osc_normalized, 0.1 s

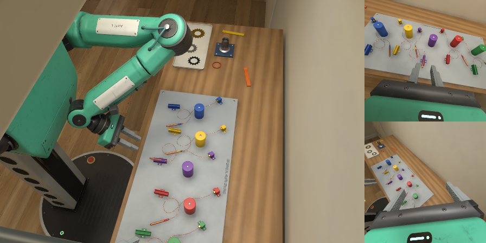R 559 -383 417, 50 58 -64, 82 -55 15, 110. L 361 13 125, 72 2 -69, 3 -100 0, 29. Camera 649 -446 995, -14 54 -83, 98 19 -4

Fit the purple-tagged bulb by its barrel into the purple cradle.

done
